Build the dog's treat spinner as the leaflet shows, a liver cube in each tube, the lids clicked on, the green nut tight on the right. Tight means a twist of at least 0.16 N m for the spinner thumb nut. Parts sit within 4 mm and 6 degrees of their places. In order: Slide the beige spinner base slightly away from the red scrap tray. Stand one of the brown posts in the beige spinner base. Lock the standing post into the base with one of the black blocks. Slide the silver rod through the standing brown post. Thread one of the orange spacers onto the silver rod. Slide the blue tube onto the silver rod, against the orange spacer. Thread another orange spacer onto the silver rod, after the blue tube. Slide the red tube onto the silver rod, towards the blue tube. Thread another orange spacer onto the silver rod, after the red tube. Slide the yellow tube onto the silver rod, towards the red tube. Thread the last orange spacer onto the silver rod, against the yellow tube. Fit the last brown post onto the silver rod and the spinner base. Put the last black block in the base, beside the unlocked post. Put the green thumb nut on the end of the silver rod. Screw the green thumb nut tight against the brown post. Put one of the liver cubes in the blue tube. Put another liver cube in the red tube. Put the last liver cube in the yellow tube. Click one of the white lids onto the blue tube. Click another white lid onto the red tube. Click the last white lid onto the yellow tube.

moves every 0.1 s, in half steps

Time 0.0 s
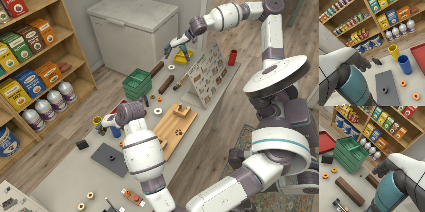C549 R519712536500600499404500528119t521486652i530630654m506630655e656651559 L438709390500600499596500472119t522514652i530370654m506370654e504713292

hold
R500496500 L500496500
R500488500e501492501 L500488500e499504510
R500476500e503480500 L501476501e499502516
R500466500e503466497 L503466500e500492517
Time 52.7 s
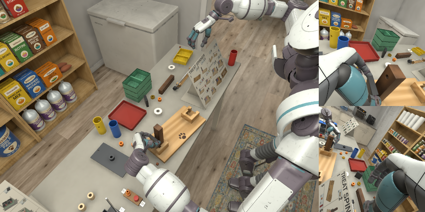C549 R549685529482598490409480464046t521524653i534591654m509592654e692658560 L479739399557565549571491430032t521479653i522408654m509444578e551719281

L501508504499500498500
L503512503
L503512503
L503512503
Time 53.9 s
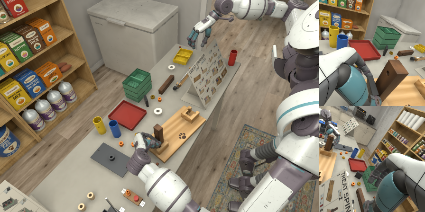C549 R549685529482598490409480464046t521524653i534591654m509592654e692658560 L479743401554569548571493430032t522479653i522409654m509444578e552720281

L507504502497498509500
L507504502497498511500
L507502502497500511500
L507500502497500511500
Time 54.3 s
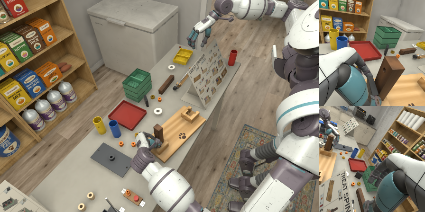C549 R549685529482598490409480464046t521524653i534591654m509592654e692658560 L480744401549574546572496430032t522479653i522408654m509444578e554720279

L507504502498500509500
L504506501500500506500
L502510499
L502512499
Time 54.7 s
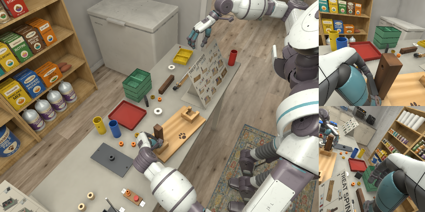C549 R549685529482598490409480464046t521524653i534591654m509592654e692658560 L481746401546576546572499431032t522479653i522408654m509444578e555720278

L502510499
hold
hold
L500512500
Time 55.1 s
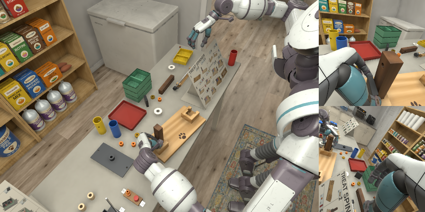C549 R549685529482598490409480464046t521524653i534591654m509592654e692658560 L481747401546576546572499431032t521479653i522408654m509444578e555720278

L501526502
L502534501
L502528501
L500516500
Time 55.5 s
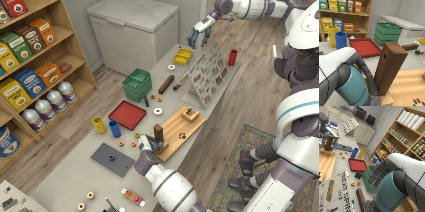C549 R549685529482598490409480464046t521524653i534591654m509592654e692658560 L482753401546576546572499430032t521479653i522408654m509444578e557722279

L500506500
hold
hold
R493516506509486495500i500501500 Lt501491499i501508499
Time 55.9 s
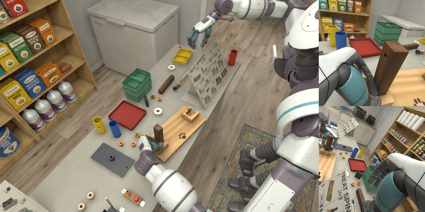C549 R549685529482598490409480463046t521524653i534591654m509592654e692658560 L482753401546576546572499431032t521479653i522408654m509444578e557722279

R487532514518472490500t500506500i500498500m500498500 L499498498t501500500i500501500
R479546521525462486500t500501500i500500501m500499500 Lt500501500i500499500
R477550521529456485500t500504500i500498500m500498500 Lt500501500
R477552521529452485500t500498500i500500501m500500501 Lt500501500
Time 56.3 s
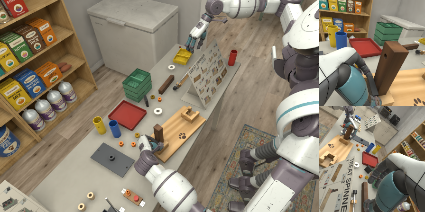C549 R546695534492600505423497436042t521528653i534590655m509590654e682650564 L482753401546576546572499431035t521481653i522406654m509444578e557722279

R477552521527450486500i500500499 L498498499t500501500i500499500
R480554523523448485500i500501500 L494484493t500505500i500495500m500500501
R479552521521448486500 L485468486t500508500i500490500m500501506
R479552521519448486500 L475454472m500500507
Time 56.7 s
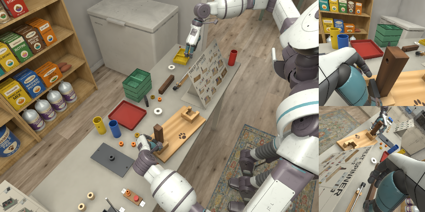C549 R542706539497598519452515414044t521526653i534591655m509591655e666641567 L480749399546576546572499431044t521486653i521399655m509445582e556721279

R480552518517446487500e412464505 L471446459499500502500t500504500m500500507
R482552518513444486500i500499500e413466501 L479432442500502508500t500501500m500500507
R482548518511444486500e418480499 L491424428500504513500m500501506
R486550517507444488500e422500498 L505420419499506517500m500501506
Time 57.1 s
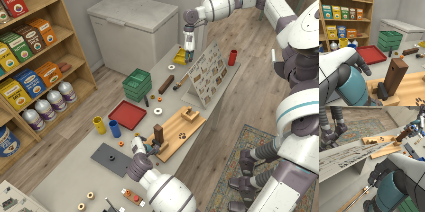C549 R538716543496597525490525404044t521526653i534590655m509591655e648635568 L476735386541579545571503429048t521489653i521396654m509445590e556713272

R487552514504444486500e422506496 L513420417497506520500
R487550514502444487500e425498493 L517418418498506521500
R487552514499444488500e426498490 L519422417497506524500
R489552514497444488500e430504489 L521426417495506524500
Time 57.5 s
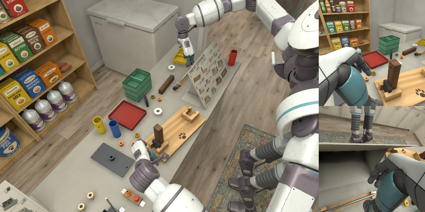C549 R535727546494597523531523408044t521526653i534590655m509591655e633636567 L479719369529587541567513427047t521489653i522396654m509446593e563701257

R493554512492444488500e430510487 L523426414492506523500e547408426
R495556512490446488500e431514487 L523428416490504524500e548396430
R495556512488448489500 L524428418488504524500
R497554509489456491500 L521442431487504520500
